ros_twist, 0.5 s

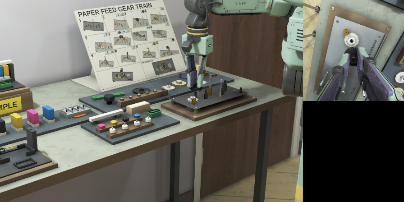R 563 73 91, -1 0 -100, 95 31 -1, 14. Base. Camera -506 1156 570, 72 -61 -34, -64 -77 1

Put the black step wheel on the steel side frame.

twist: {linear: {x: -0.001, y: 0.002, z: -0.014}, angular: {x: 0.00, y: 0.00, z: 0.00}}
gripper: {position: 0.000}
cmd_vel: {linear: {x: 0.000, y: 0.000}, angular: {z: 0.000}}
